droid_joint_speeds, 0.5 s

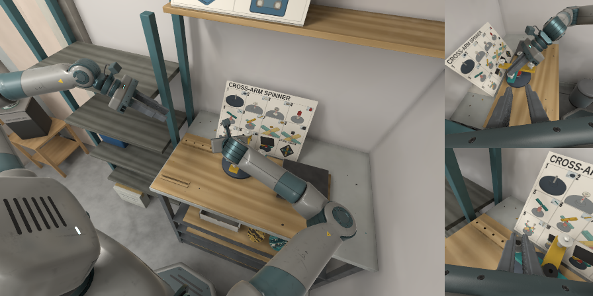R joints 75 26 -75 116 -138 68 52, 673 50 164, 62 48 -62, 61 -79 0, 12. L joints 130 72 -113 124 -59 45 -16, 535 222 329, 37 -70 -62, -88 -47 0, 28. Torso joints 695. Camera 119 -233 851, 56 29 -77, 48 -88 2

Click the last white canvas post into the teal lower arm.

[-0.01, 0.00, 0.01, 0.00, 0.00, -0.01, 0.00, 0.78, 0.00, 0.00, 0.00, 0.00, 0.00, 0.00, 0.00, 0.78, 0.000]
